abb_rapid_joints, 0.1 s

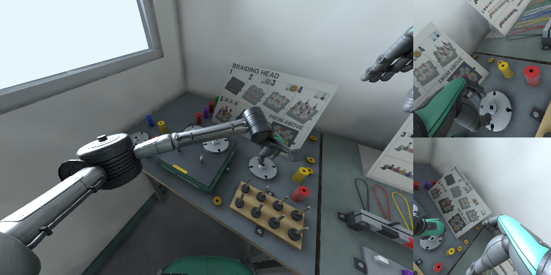R joints 26 107 20 126 97 -87 53, 397 -319 358, 0 -1 -100, 97 -25 0, 96, tips 15 -12 123, 21 106 124, 4 106 125, -13 107 122, -28 104 102. L joints 76 3 -79 87 51 -65 26, 456 -207 67, 0 0 -100, -56 83 0, 38, tips 15 -21 124, 24 -74 125, 7 -74 125, -10 -40 66, -22 -40 60. Torso joints 218. Base. Head 1 36. Camera 155 2 470, 71 1 -71, 2 -100 0
T_ROB_R: MoveAbsJ [26.2,107.1,20.4,126.3,96.8,-87.2,53.3], vmax, fine, tool0;
T_ROB_R: g_MoveTo 96.0;
T_ROB_R: Set_thumb [15.0,-12.0,123.1];
T_ROB_R: Set_index [21.1,105.7,124.2];
T_ROB_R: Set_middle [4.0,106.3,125.3];
T_ROB_R: Set_ring [-12.5,106.7,121.6];
T_ROB_R: Set_little [-28.1,104.4,102.2];
T_ROB_L: MoveAbsJ [76.4,2.6,-78.5,86.7,51.2,-64.6,26.3], vmax, fine, tool0;
T_ROB_L: g_MoveTo 37.9;
T_ROB_L: Set_thumb [14.9,-20.8,124.0];
T_ROB_L: Set_index [23.7,-73.6,125.0];
T_ROB_L: Set_middle [6.5,-73.7,124.9];
T_ROB_L: Set_ring [-10.0,-40.3,66.0];
T_ROB_L: Set_little [-21.5,-39.5,59.6];
Set_torso [217.8];
Set_base [0.0,0.0,0.0];
Set_head [1.0,36.0];

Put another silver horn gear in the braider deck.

T_ROB_R: MoveAbsJ [26.1,107.2,20.5,126.3,96.8,-87.2,53.4], vmax, fine, tool0;
T_ROB_R: Set_thumb [14.9,-12.0,123.1];
T_ROB_L: MoveAbsJ [75.0,2.3,-79.5,86.0,49.7,-63.3,26.6], vmax, fine, tool0;
T_ROB_L: g_MoveTo 38.1;
T_ROB_L: Set_thumb [14.8,-20.6,124.0];
T_ROB_L: Set_ring [-10.1,-40.4,65.9];
T_ROB_L: Set_little [-21.1,-39.8,59.7];
Set_head [1.1,36.0];
